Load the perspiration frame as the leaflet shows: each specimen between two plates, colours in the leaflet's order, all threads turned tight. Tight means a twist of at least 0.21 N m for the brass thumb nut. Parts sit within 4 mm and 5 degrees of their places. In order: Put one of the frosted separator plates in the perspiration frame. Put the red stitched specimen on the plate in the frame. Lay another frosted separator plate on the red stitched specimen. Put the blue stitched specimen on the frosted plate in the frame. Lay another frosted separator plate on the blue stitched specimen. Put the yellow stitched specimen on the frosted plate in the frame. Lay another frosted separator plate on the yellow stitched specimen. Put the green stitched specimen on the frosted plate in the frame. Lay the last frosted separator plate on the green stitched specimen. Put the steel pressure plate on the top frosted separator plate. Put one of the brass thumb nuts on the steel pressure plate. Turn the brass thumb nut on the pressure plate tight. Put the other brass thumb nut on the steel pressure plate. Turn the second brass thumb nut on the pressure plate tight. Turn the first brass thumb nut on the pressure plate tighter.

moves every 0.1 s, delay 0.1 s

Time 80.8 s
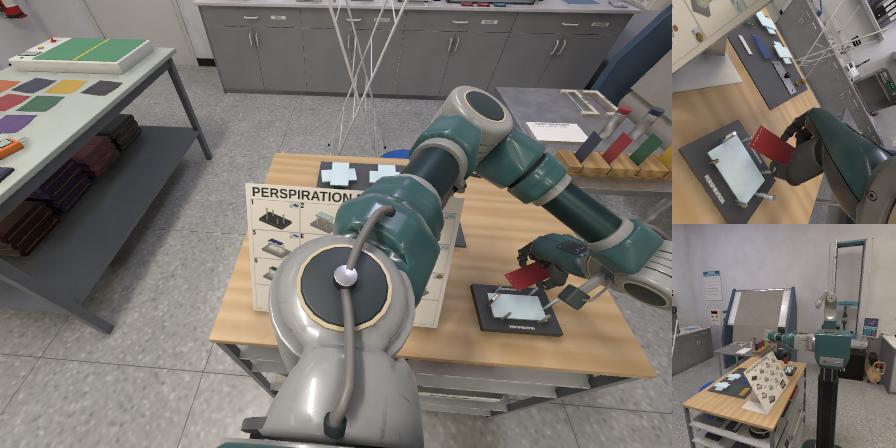C550 R602630322512599508474495596022t516521624i516572626m506545562r490543556l478542551e547556341 E414550

R500501487498517506500
R500502488498517506500
R499503489498517506500
R499505491498513505500
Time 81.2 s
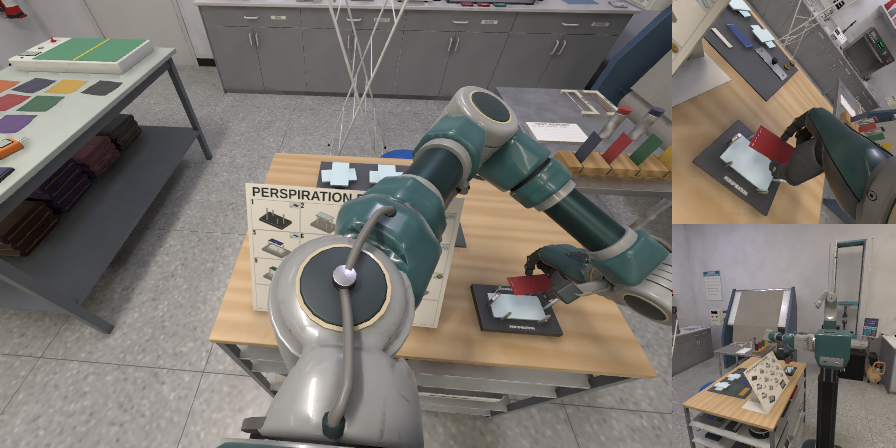C550 R602631318505600504495497600022t516521624i516572626m506545562r490543556l478542551e548556340 E414550

R499505493498510504500
R499505496499506502500
R499503497
hold
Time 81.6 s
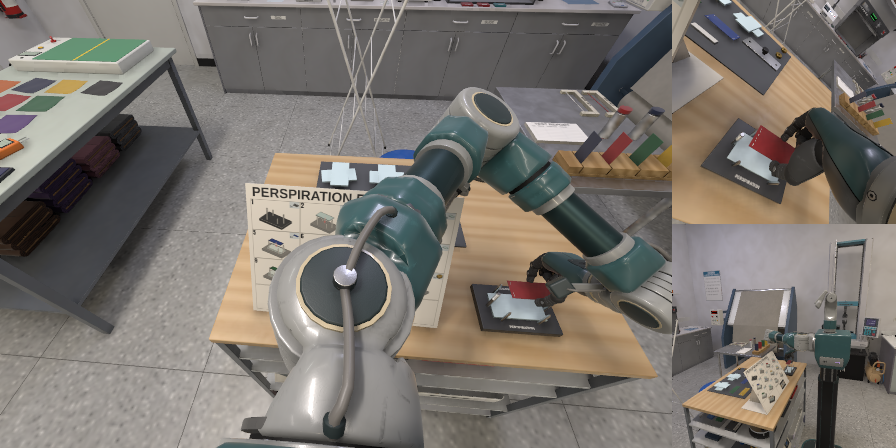C550 R602633316500600501508499600022t516521624i516572626m506545562r490543556l478542551e548556340 E414550

R499500499500500500500t499508499
hold
hold
hold
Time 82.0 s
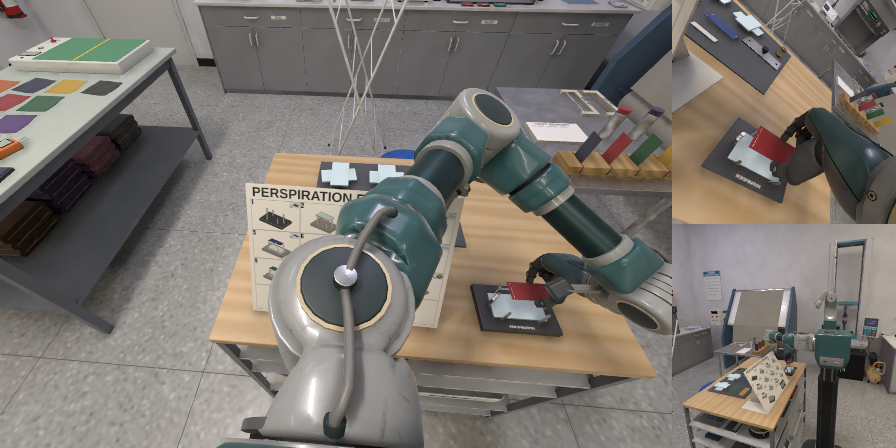C550 R602633316500600501508499600022t515521624i516572626m506545562r490543556l478542551e548556339 E414550

hold
hold
R498499500
hold
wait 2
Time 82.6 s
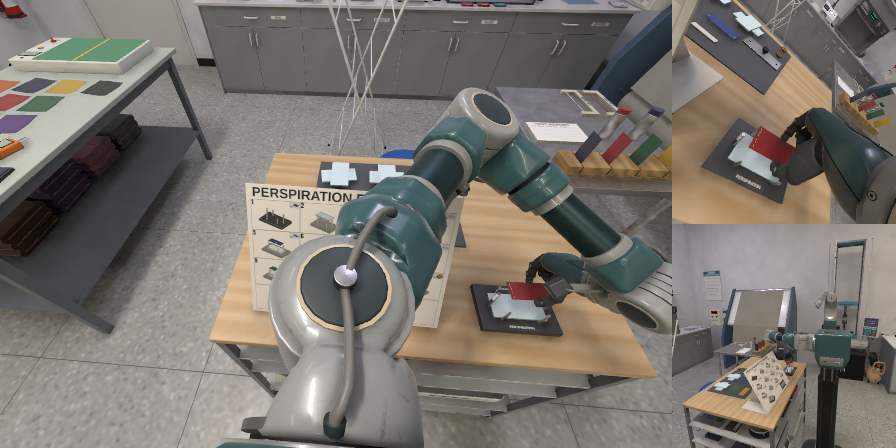C550 R602633316500600501508499600022t515521624i516572626m506545562r490543556l478542551e548556340 E414550

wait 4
Rt502508498
R498503498500500501500
R498511497502501502500e507501495
R498519497503501502500
R499523497
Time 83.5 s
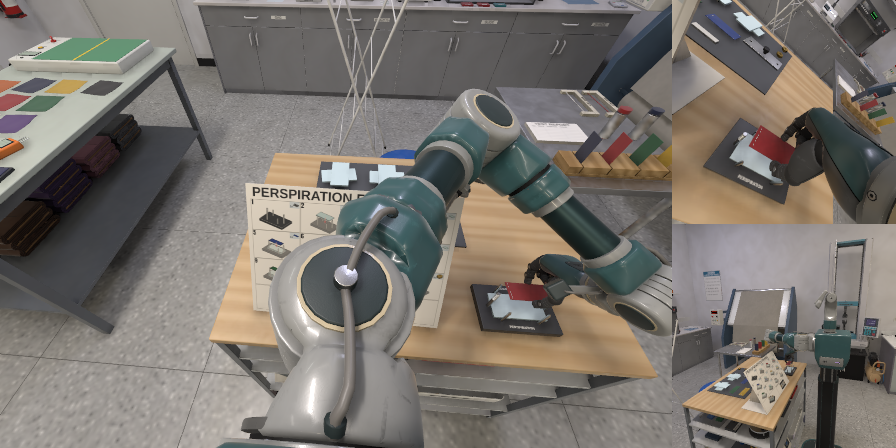C550 R602635316499600502509498600022t516521624i516572626m506545562r490543556l478542551e549557339 E414550

R499524499
R499522499
R499518499
R499513499
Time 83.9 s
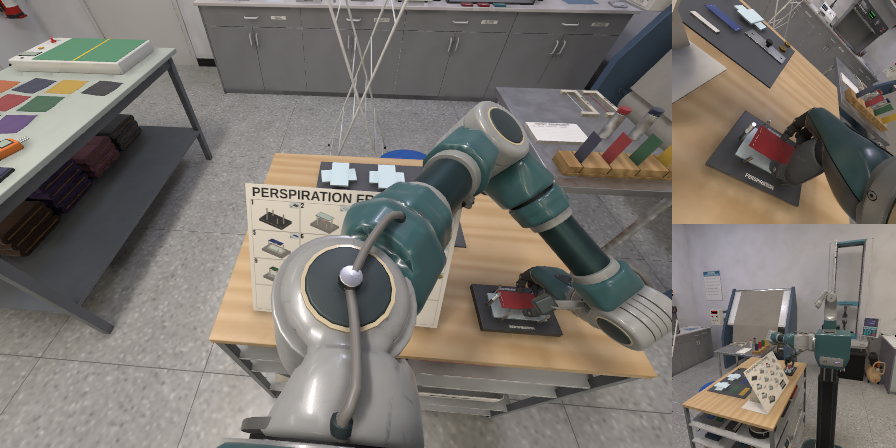C550 R601645315498600503509497600022t516521624i516572626m506545562r490543556l478542551e552560336 E414550

R499508499t500504499i500495499
Rt500501500i500499500
Rt500499500i500501500
Rt500498500i500502500
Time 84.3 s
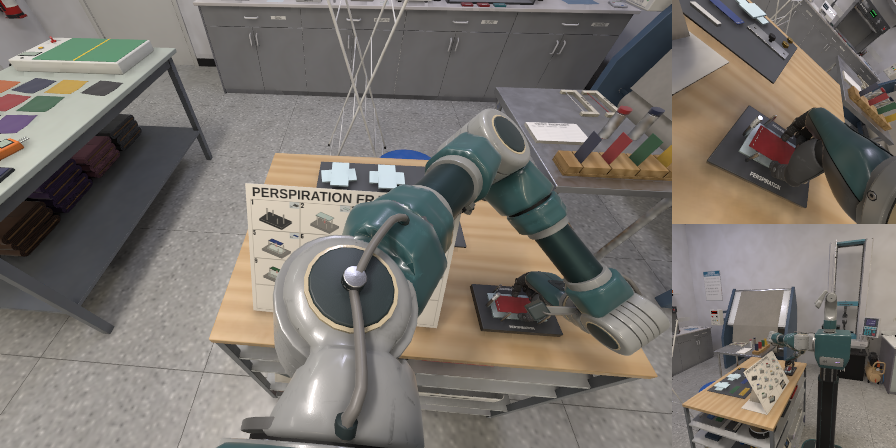C550 R601649315498600503509497600024t516521624i515573626m506545562r490543556l478542551e553562335 E414550

Rt500498500i500502500
Rt500497500i500503500
Rt500497500i500504500m500499502r500499502l500499501
Rm500498507l500498503
